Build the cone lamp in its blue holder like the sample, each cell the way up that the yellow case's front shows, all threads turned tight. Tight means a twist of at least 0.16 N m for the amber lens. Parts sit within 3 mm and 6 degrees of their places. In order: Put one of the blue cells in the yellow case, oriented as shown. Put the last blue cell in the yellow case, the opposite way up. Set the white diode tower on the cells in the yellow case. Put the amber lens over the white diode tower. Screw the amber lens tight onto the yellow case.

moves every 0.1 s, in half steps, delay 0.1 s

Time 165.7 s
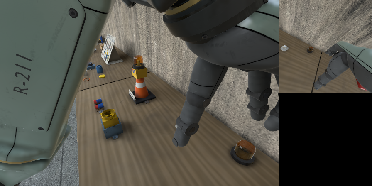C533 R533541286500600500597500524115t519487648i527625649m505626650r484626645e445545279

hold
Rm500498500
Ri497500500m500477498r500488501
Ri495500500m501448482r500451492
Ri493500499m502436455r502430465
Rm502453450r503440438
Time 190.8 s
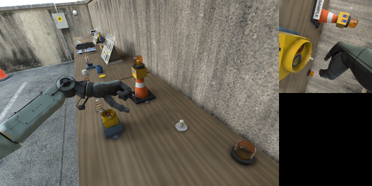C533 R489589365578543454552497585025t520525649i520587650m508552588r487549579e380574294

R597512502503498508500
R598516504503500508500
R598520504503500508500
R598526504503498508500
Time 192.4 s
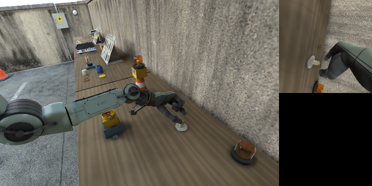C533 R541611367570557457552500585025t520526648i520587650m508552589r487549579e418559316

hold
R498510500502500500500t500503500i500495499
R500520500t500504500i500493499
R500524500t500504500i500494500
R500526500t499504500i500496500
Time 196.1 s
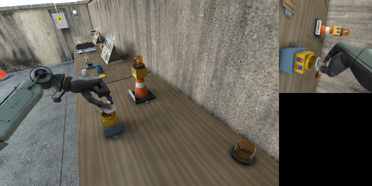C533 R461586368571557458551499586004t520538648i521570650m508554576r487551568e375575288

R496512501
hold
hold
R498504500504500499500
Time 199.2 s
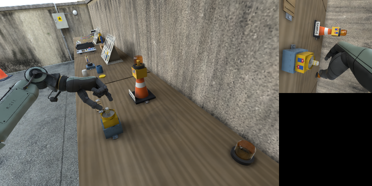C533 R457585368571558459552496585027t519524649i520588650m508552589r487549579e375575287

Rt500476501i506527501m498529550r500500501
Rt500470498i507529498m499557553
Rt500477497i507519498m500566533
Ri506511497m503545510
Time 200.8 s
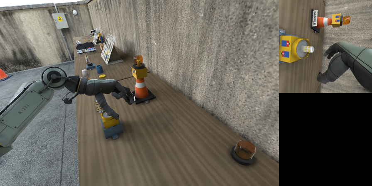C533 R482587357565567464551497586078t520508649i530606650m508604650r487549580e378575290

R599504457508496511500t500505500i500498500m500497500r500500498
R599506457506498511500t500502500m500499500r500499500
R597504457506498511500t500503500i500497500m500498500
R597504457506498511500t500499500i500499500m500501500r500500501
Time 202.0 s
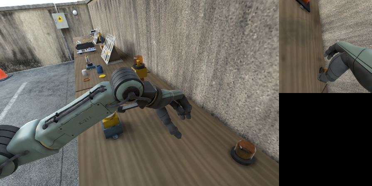C533 R532590335549583475547499588072t519510649i530601650m508602650r487548580e415565297

hold
B501500500
R500500500 B509500500
B522500500
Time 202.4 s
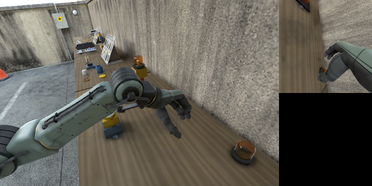C533 R532590335550583475547499588072t519510649i530601650m508602650r487548580e415566297

B534500500
B541500500
B541500500
B534500500
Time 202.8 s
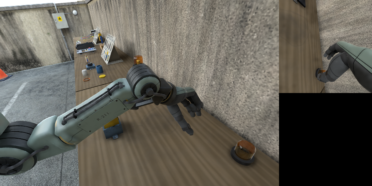C533 R545590338550583475547498588072t519510649i530601650m508602650r487548580e428566300

B521500501
hold
hold
hold
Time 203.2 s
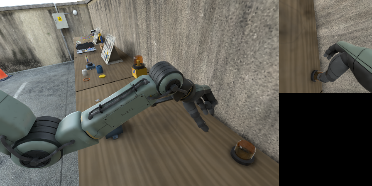C533 R556591341549583475547499588072t519510649i530601650m508602650r487548580e438566303

hold
hold
hold
hold
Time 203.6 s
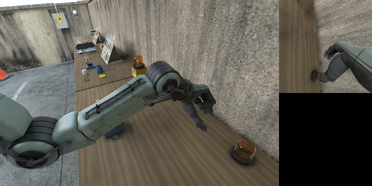C533 R555590341550583475547499588072t519510649i530601650m508602650r487548580e437566303

hold
R507502495
R523506491500500502500
R542508484503498506500
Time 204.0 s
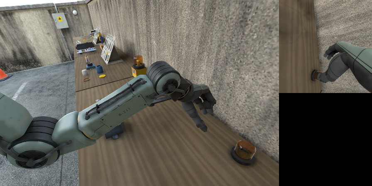C533 R555590341550583475547499588072t519510649i530601650m508602650r487548580e438565303

R559510473503498508500
R574510465503498508500
R585512461503498510500
R582518464505498509500
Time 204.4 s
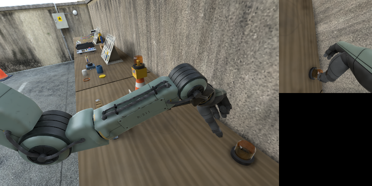C533 R568593335546586477546499589072t519510649i530601650m508602650r487548580e450559302

R570524469505498507500
R555528476503498506500
R540532482503498506500
R523532489
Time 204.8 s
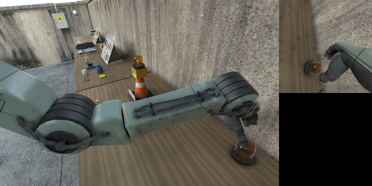C533 R584598328540590480545500589072t519510649i530601650m508602650r487548580e466547299

R509522495502500502500
R502512500
R500506502
hold
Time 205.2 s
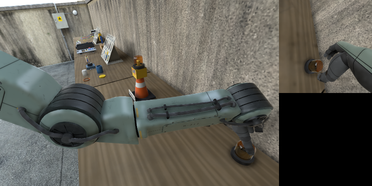C533 R587604327538591482544500590072t519510649i530601650m508602650r487548580e471542298

R500502500
hold
hold
hold
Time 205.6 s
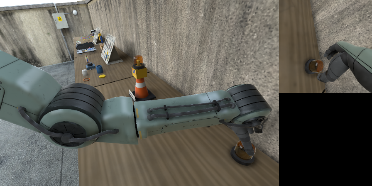C533 R587604327538591482544500590072t519510649i530601650m508602650r487548580e471542298

R500512500498500500500t500503500i500496500m500496500
R502528500t500505500i500495500m500495500
R502538502i500495500m500495500
R502538500t500504500i500495500m500495500
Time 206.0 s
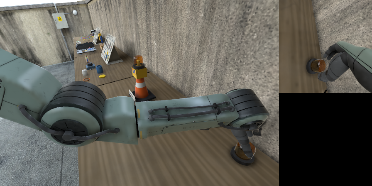C533 R587607327538591481544500590067t519512649i530598650m508599650r487548580e472541299

R500532500t500504500i500495500m500495500
R498526500t500504500i500495500m500495500
R498518500t500504500i500495500m500495500
R500508500t500504500i500495500m500495500
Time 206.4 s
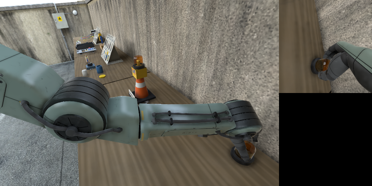C533 R587615327538591481544500590056t519517649i530592650m508593650r487548580e474539299

R502502500t500504500i500495500m500495500
Rt500499500i500495500m500495500
Rt500503500i500499500m500499500
Rt501510499i500498500m500497499r500500497
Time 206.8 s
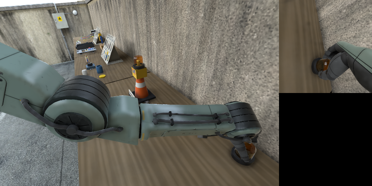C533 R587616327538591481544500590049t519518649i530587650m508587650r487548580e474539299

Rt501518497i500496499m500496498r500500496
R500498500i500494499m500494498
R498488502500498500500t501517497i499491498m500491497r500500496
R496476503500496500500
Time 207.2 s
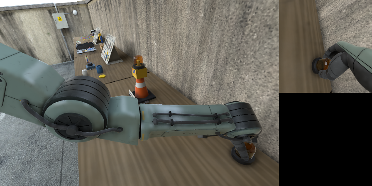C533 R587616327538591481544500590047t519522649i531588650m508589650r487548576e474539299

R489458508500488500500m500490498r500500497
R476442514500480500500r500501497
R457438527500472500500
R441442539500466500500r500501497
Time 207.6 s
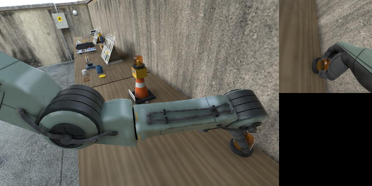C533 R584605329540590486533500594046t520522649i531587650m508588650r487549572e470543298

R430452549500462502500
R425464554500462502500r500501497
R421474556500462502500
R418482559500462502500
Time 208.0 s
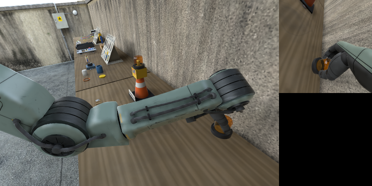C533 R568595341543590497506500600046t520522649i531587650m508588650r487550569e463550299

R418484559500462502500r500501499
R420484558500462502500
R421486556500464502500
R427484553500466502500
